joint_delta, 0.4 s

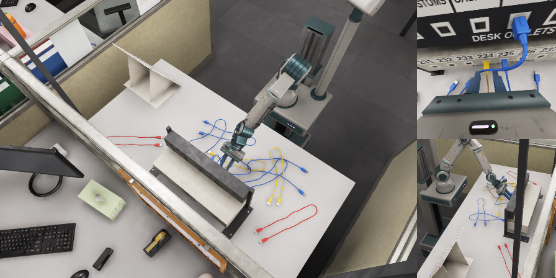R joints -27 31 -31 122 -36 -17 47, 634 12 106, 70 -1 -72, -2 -100 -1, 28. Torso joints 498. Base. Camera 1088 348 1431, -35 -33 -88, -63 77 -4

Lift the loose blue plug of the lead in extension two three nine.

R414374425621542520423500 B500500500
